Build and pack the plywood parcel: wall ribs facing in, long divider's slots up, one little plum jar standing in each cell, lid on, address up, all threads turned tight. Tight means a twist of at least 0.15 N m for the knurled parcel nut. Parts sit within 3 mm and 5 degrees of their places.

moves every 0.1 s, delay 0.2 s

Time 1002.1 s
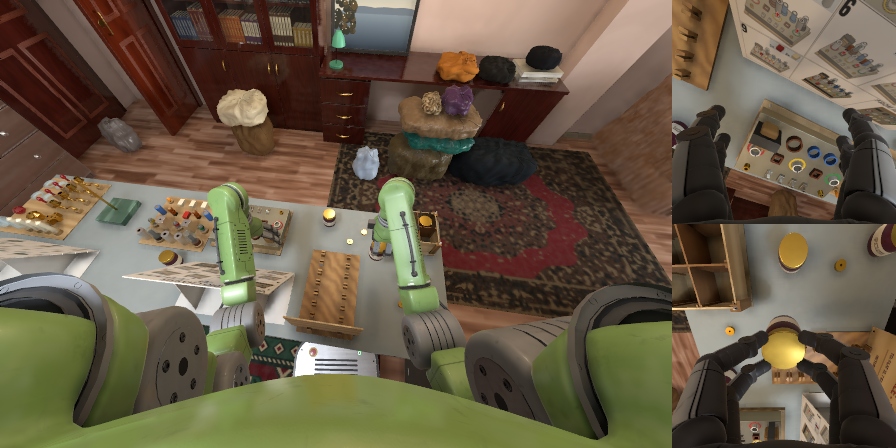C558 R540670338500600499488499401032t519476646i518523646m482522645r482477646e550626265 L434679338500600500405500470126t518574647i518426647m482426647r482574647e450639265

R530499546i501474489m501477491
R536499542
R542500537
R546501533
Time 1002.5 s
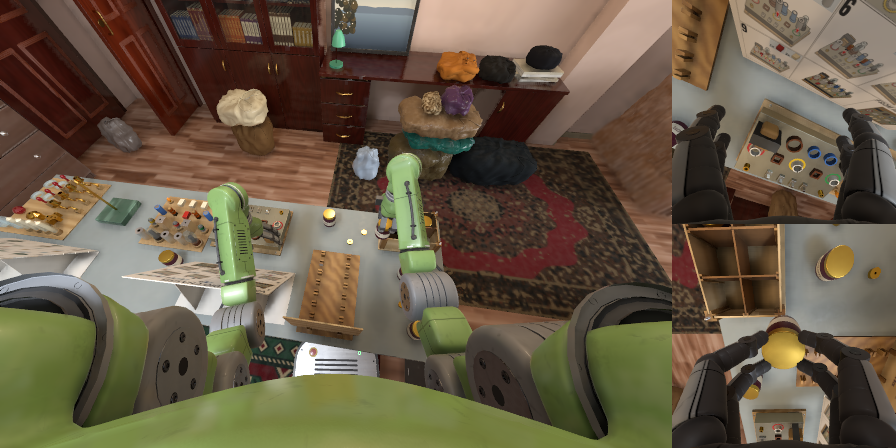C558 R549669356500600499488499401032t519476646i518523646m482522645r482477646e551623278 L434679338500600500405500470126t518574647i518426647m482426647r482574647e450639265

R549502530
R548504528
R544507523
R537509518
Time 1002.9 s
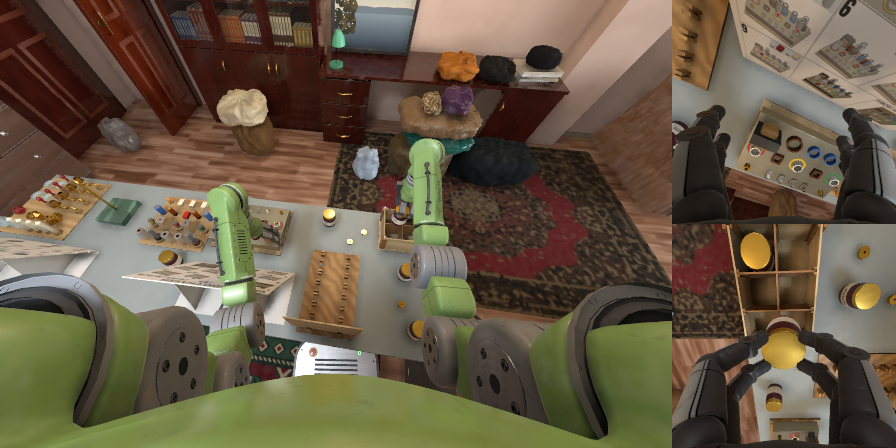C558 R567670370499600499488499401032t519476646i518523646m482522645r482477646e557619292 L434679338500600500405500470126t518574647i518426647m482426647r482574647e450639265

R526510511
R516509506e507502508 Le500498502
R507507501
R502504500
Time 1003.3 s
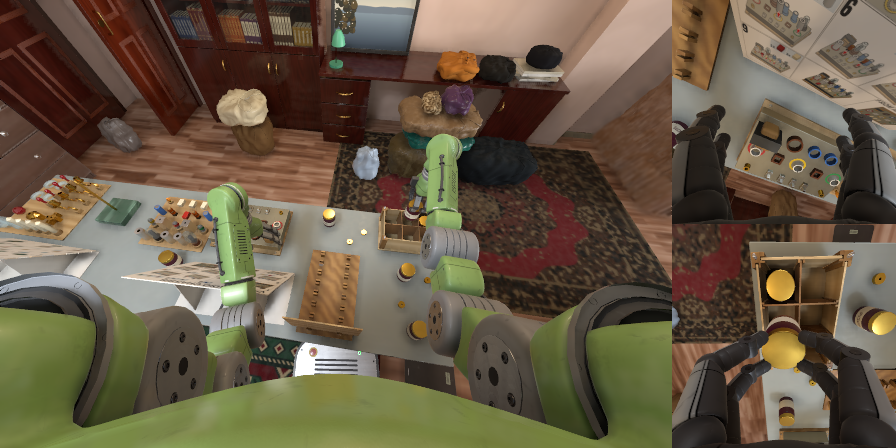C559 R580674377499600499488499401032t519476646i518523646m482522645r482477646e565616301 L434679338500600500405500470126t518574647i518426647m482426647r482574647e449638264

R500502499
hold
R500500499
hold
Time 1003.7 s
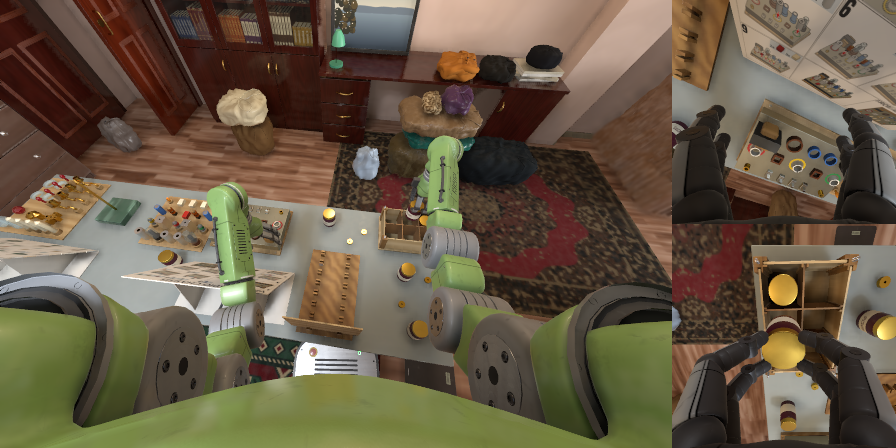C558 R581674377500600500488500401032t519476646i518523646m482522645r482477646e565617301 L434679338500600500405500470126t518574647i518426647m482426647r482574647e450638265

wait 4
R499499498
hold
hold
Ri501473489m501477491r501525490
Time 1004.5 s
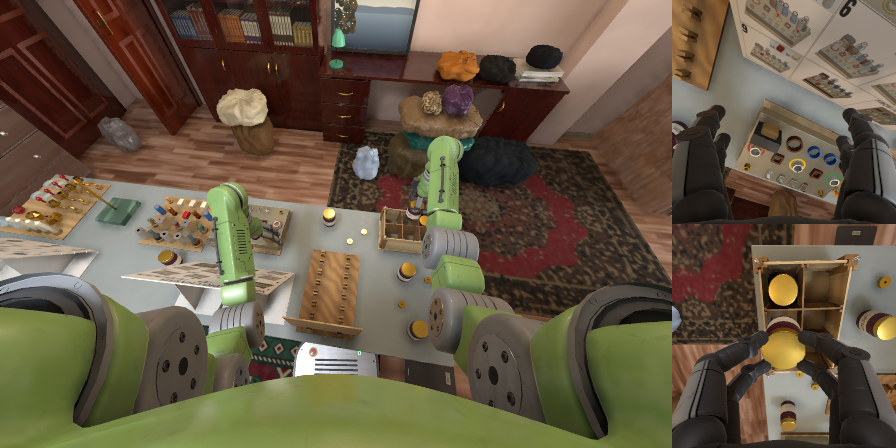C558 R581674377500600500488500401032t519476646i518523646m482522645r482477646e565617301 L434679338500600500405500470126t518574647i518426647m482426647r482574647e450638265

hold
R500500499
R499505499
R499510498
R499516498
R500519499
R500525499
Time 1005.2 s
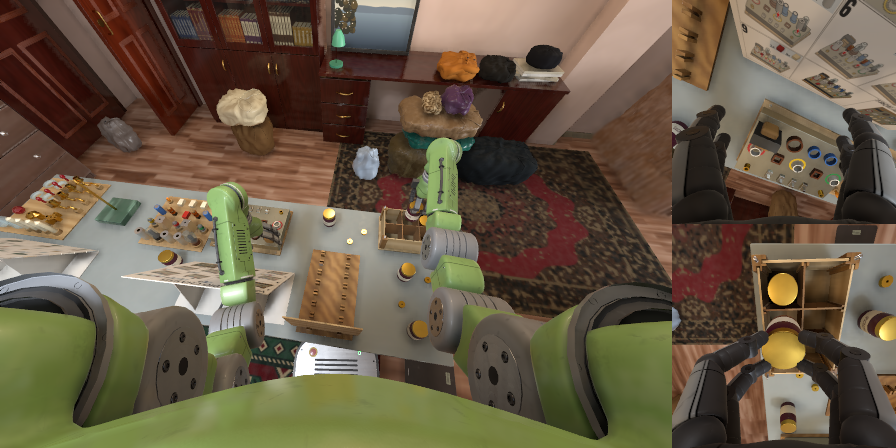C558 R581677377500600500488500401032t519476646i518523646m482522645r482477646e565618301 L434679338500600500405500470126t518574647i518426647m482426647r482574647e450638265

R500527499
R500528498
R500527499
R500522499
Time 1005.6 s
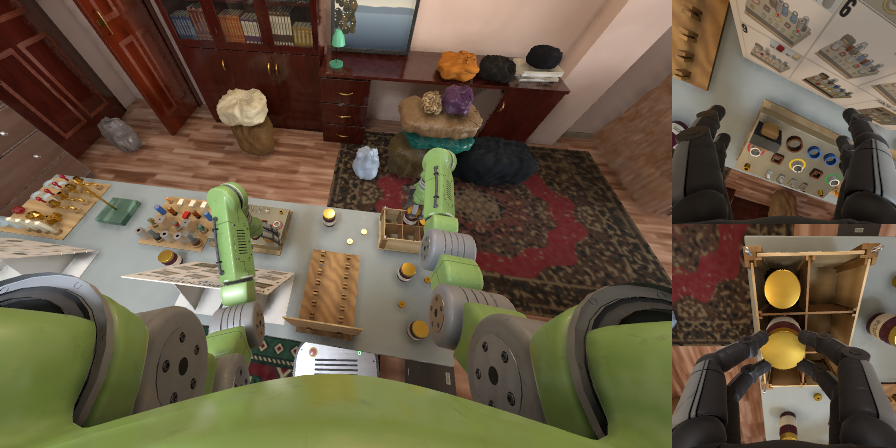C558 R581688377500600500488499401032t519476646i518523646m482522645r482477646e565620301 L434679338500600500405500470126t518574647i518426647m482426647r482574647e449638265

R499517499
R499511499i501473489m501477491r501525490
R500506499i501473488m501477491r501525490
R500502499i501473488m501477491r501525490
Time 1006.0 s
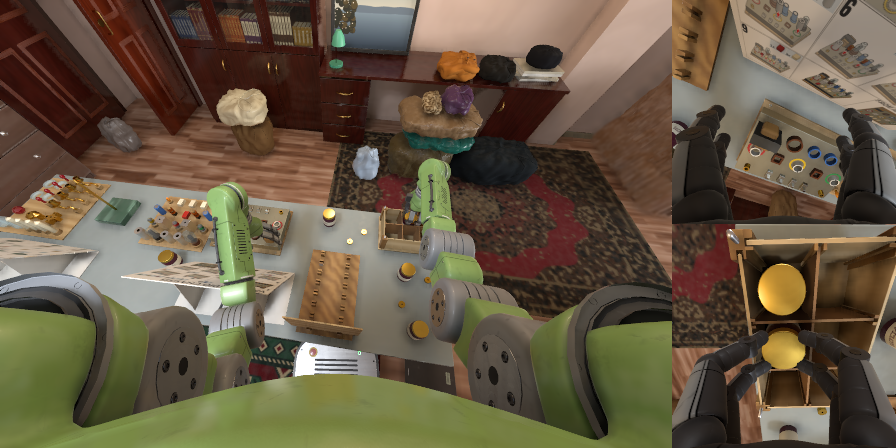C558 R581696377500600500488500401032t519476646i518523646m482522645r482477646e565620302 L434679338500600500405500470126t518574647i518426647m482426647r482574647e449638265

Ri501473488m501477491r501525490
Ri501473489m501477491r501525490
Ri501473489m501477491r501525490
Ri501473489m501477491r501525490
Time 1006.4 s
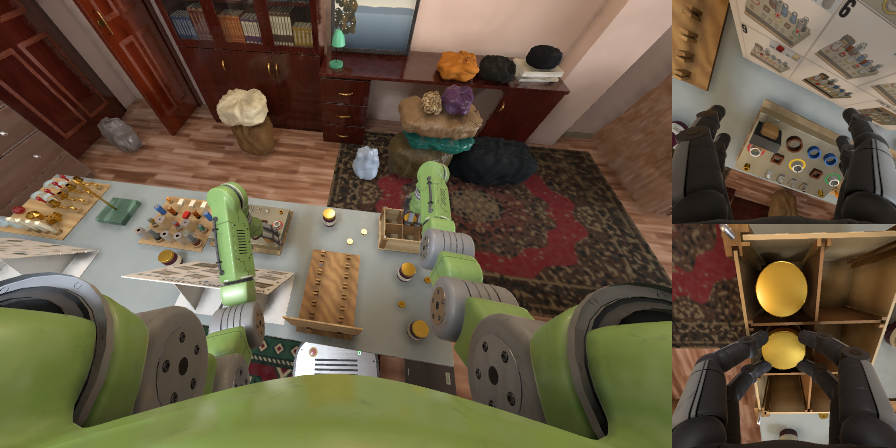C558 R581697377500600500488500401032t519476646i518523646m482522645r482477646e565621302 L434679338500600500405500470126t518574647i518426647m482426647r482574647e450638265

Ri501473488m501477491r501525490
R500501499t499513496i501479492m501482494r501519493
Rt500504499i500493498m500494498r500507498
Rt500499500i500501500m500501500r500499500
Rt500499500i500501500m500501500r500499500
Rt500498500i500502500m500501500r500498500
Rt500499500i500501500
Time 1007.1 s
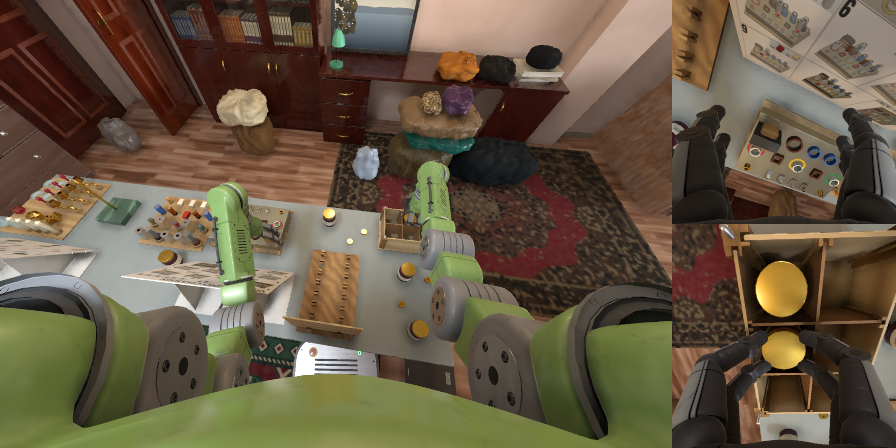C558 R581697377500600500488500401035t519474646i518525646m482524646r482476646e565621303 L434679338500600500405500470126t518574647i518426647m482426647r482574647e450638265

Rr500498500
R500500499r500497500
R500497499
R500490499i500501500
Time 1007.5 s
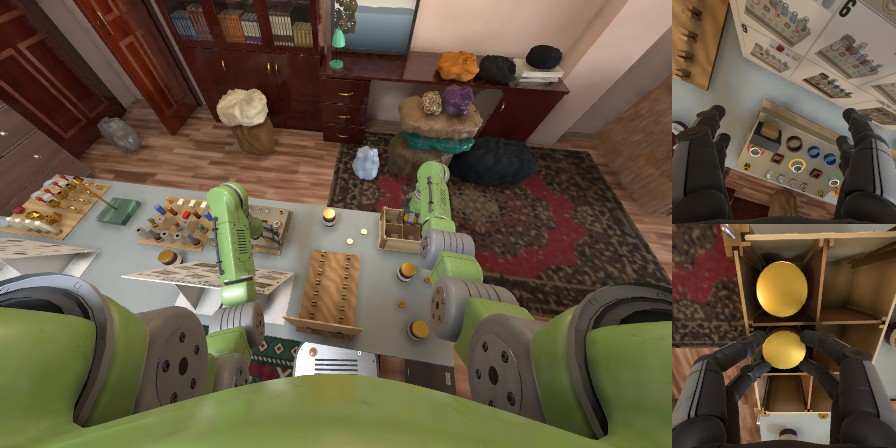C558 R581697377500600500488500401036t519473646i518525646m482525646r482476646e565620303 L434679338500600500405500470126t518574647i518426647m482426647r482574647e450638265

R500482499i500501500m500501500r500498500
R499476499i500502500m500502500
R499473499t500499501m500503501r500499501
R500477499i500501501r500499501
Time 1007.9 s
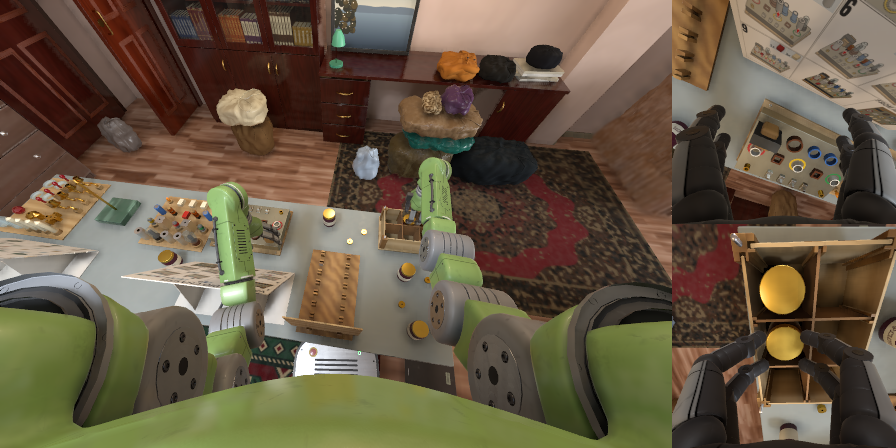C558 R581691377500600500488500401038t519473646i518527646m482526646r482473646e565620301 L434679338500600500405500470126t518574647i518426647m482426647r482574647e449638265

R500485499i500501501
R500494498t499500500
hold
hold
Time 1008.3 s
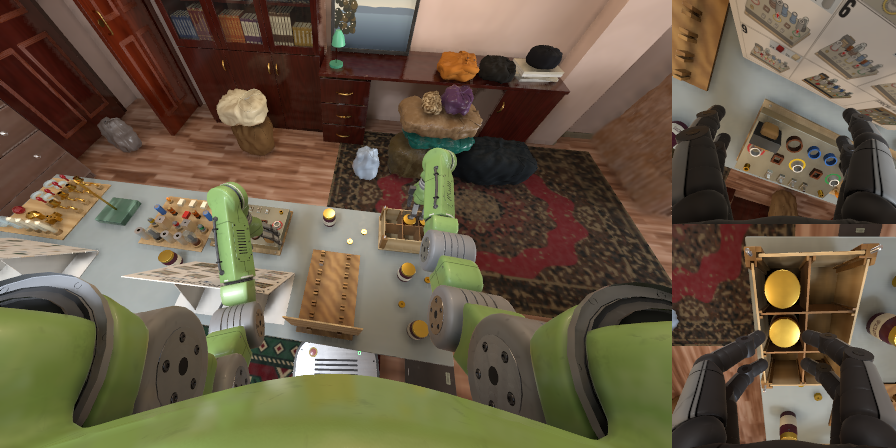C558 R581684377500600500488500401040t519472647i518528647m482528647r482472647e565619301 L434679338500600500405500470126t518574647i518426647m482426647r482574647e450638265

hold
Rt500499500 B501503500
B503512500
B506525500
B509538500
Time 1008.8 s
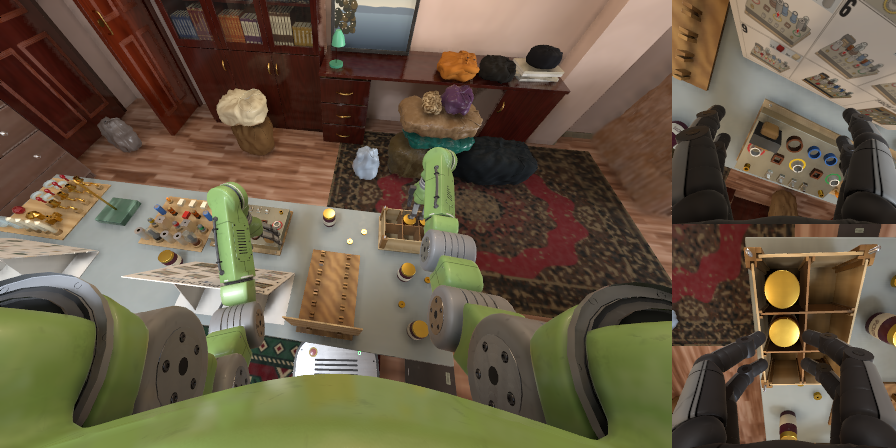C558 R580684377500600500488500401041t518472647i518528647m482528647r482472647e563619301 L434679338500600500405500470126t518574647i518426647m482426647r482574647e448638265

R493499501 B512548500
B514555500
B515558500
B515558500
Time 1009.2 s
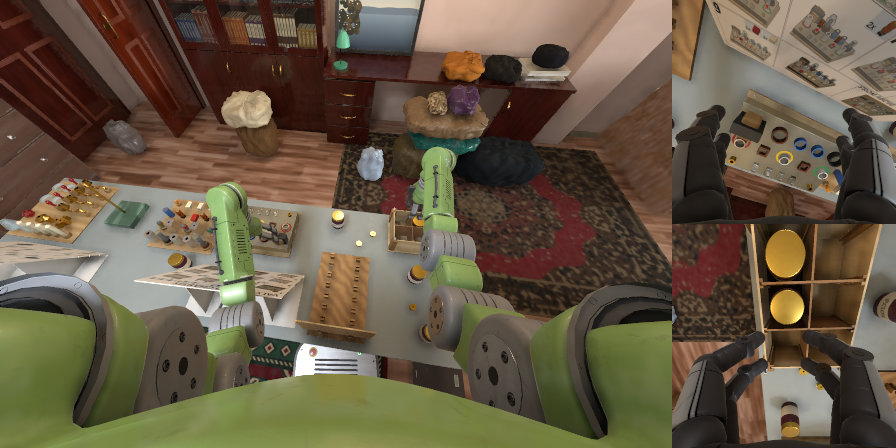C558 R579684378500600500488500401041t518471647i518528647m482528647r482472647e560619303 L433679338500600500405500470126t518574647i518426647m482426647r482574647e445638266

B513554500
B511547500
B509537500
B506525500
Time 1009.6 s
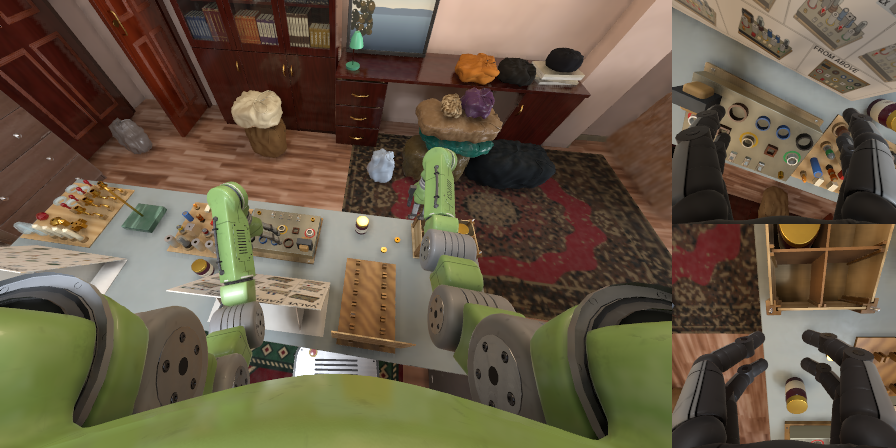C559 R582684377500600500488500401041t518471647i518528647m482528647r482472647e566619300 L435679338500600500405500470126t518574647i518426647m482426647r482574647e451638264

B503512500
hold
hold
hold
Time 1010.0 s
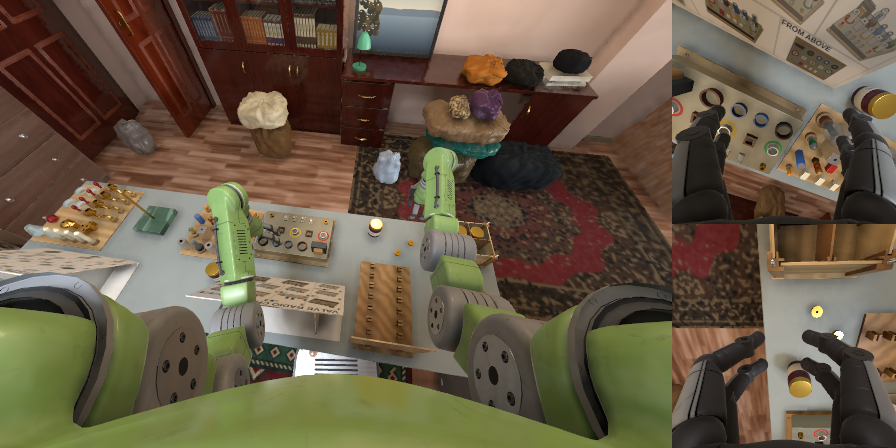C559 R582683377500600500488500401041t518471647i518528647m482528647r482472647e568619300 L436679338501600500405501470126t518574647i518426647m482426647r482574647e452638264

hold
hold
hold
hold
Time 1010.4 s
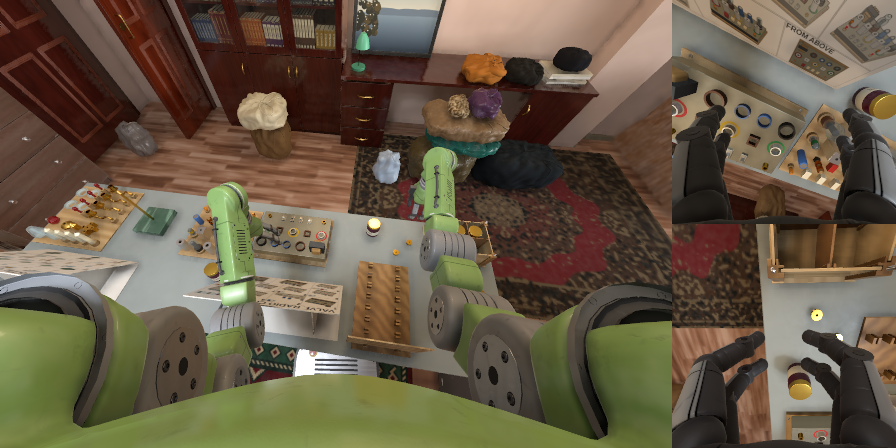C558 R580684377500600500488500401041t518471647i518528647m482528647r482472647e564619301 L433678338500600500405500470126t518574647i518426647m482426647r482574647e448638265

hold
hold
R506501490500511500500t500498500i500502500m500502500r500498500
R511501481500524500500t500494500i500507500m500507500r500493500
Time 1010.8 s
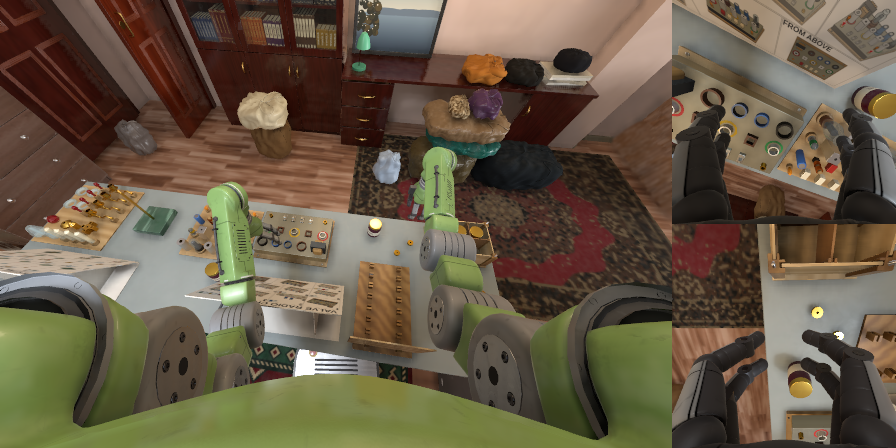C558 R581684377500600500488500401041t518471647i518528647m482528647r482472647e565619301 L434679338500600500405500470126t518574647i518426647m482426647r482574647e450638265

R515502473500535500500t500494500
R518502469500542500500
R519502466500545500500
R520502466500546500500
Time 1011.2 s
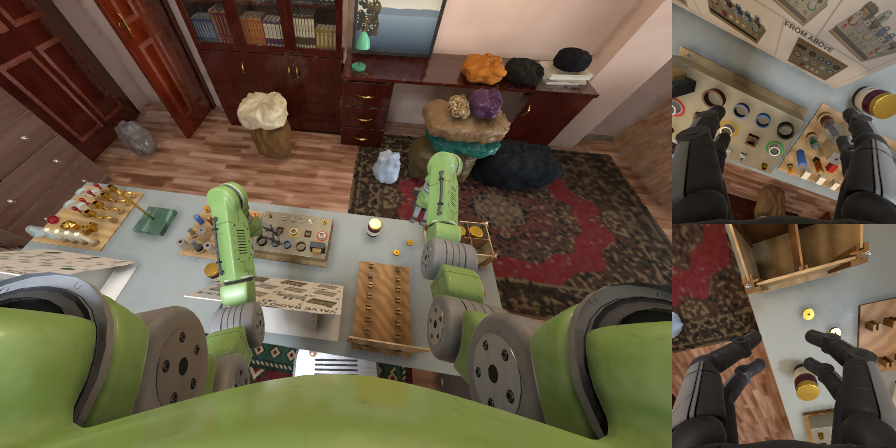C558 R585684369500600500453500412052t518466647i518534647m482533647r482466647e566623292 L434679338500600500405500470126t518574647i518426647m482426647r482574647e449638265

R520502466499546501500
R520502466499546501500
R519502466499546500500
R519502465499546500500
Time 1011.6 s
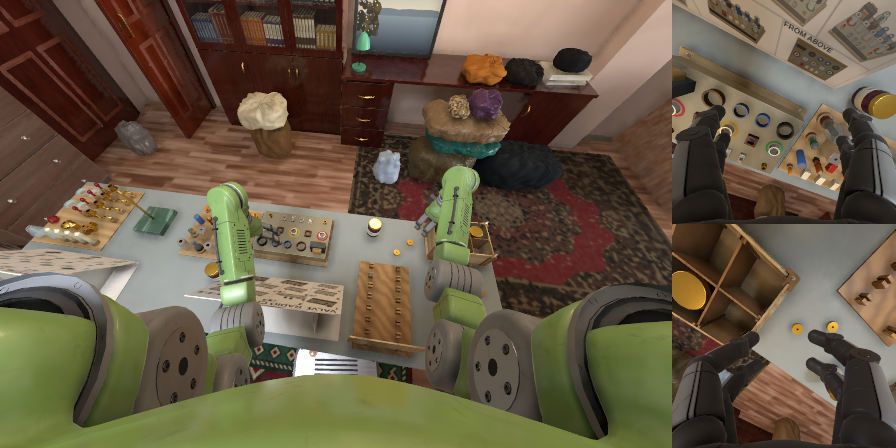C558 R594684356500600501409500459054t518465647i518535647m482534647r482465647e567626281 L434679338500600500405500470126t518574647i518426647m482426647r482574647e449638265

R520502466499545500500
R520502466499546500500
R520502466499546500500
R519501466500545500500
